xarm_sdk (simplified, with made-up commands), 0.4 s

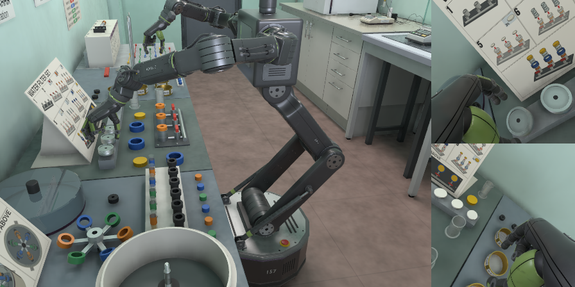R 440 -353 1015, 0 0 -100, 100 -1 0, 31, tips 15 15 124, 15 79 126, 6 44 74, -10 40 66, -21 39 59. L 626 245 886, 0 0 -100, -100 1 0, 62, tips 15 -8 125, 23 -85 125, 6 -86 125, -10 -40 66, -21 -39 60. Base. Camera 456 1321 1409, -16 -87 -47, -98 18 1
right.set_servo_cartesian([440.4, -353.2, 1015.5, 179.9, -0.2, 89.4])
right.set_gripper_position(273)
right.move_thumb(15.4, 15.2, 124.3)
right.move_index(14.8, 78.5, 125.5)
right.move_middle(6.5, 43.6, 74.0)
right.move_ring(-9.6, 40.3, 65.7)
right.move_little(-21.4, 39.3, 59.1)
left.set_servo_cartesian([625.7, 244.5, 885.6, 179.8, -0.1, -90.6])
left.set_gripper_position(551)
left.move_thumb(15.4, -8.3, 124.6)
left.move_index(23.4, -85.4, 125.5)
left.move_middle(6.4, -85.8, 125.1)
left.move_ring(-10.0, -40.0, 66.1)
left.move_little(-21.0, -38.8, 59.5)
base.move(0.0, 0.0, 0.0)

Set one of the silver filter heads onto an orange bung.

right.set_servo_cartesian([440.8, -352.9, 1015.3, 179.9, -0.2, 89.5])
right.move_thumb(15.4, 15.3, 124.3)
right.move_middle(6.5, 43.6, 74.1)
right.move_ring(-9.6, 40.4, 65.4)
right.move_little(-21.2, 39.3, 58.5)
left.set_servo_cartesian([626.8, 244.1, 844.1, 179.7, -0.1, -90.6])
left.move_thumb(15.8, -7.9, 124.4)
left.move_index(23.5, -86.1, 125.3)
left.move_middle(6.4, -85.6, 125.1)
left.move_ring(-10.0, -40.0, 66.6)
left.move_little(-20.7, -38.8, 59.6)
base.move(0.1, -0.1, 0.0)
